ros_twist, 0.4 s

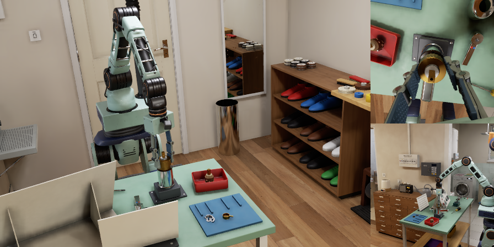R 538 44 154, 0 1 -100, 36 -93 -1, 49. Base. Camera 1865 -289 838, -88 29 -37, 34 94 -8

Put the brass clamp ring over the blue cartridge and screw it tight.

twist: {linear: {x: 0.000, y: 0.000, z: 0.000}, angular: {x: 0.00, y: 0.00, z: 0.00}}
gripper: {position: 0.066}
cmd_vel: {linear: {x: 0.000, y: 0.000}, angular: {z: 0.000}}
